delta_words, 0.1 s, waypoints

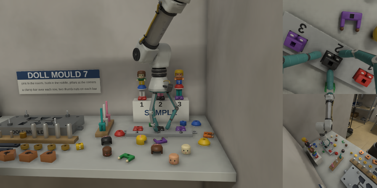R 64 317 897, 0 100 -1, -99 0 11, 42, tips 0 -27 199, 25 13 200, -24 14 200. Base. Camera 344, -1 20 98, 100 3 0

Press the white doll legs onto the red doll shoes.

R up 1 tipaway 1 open 2t500499500i501500500m499501500 B500500500
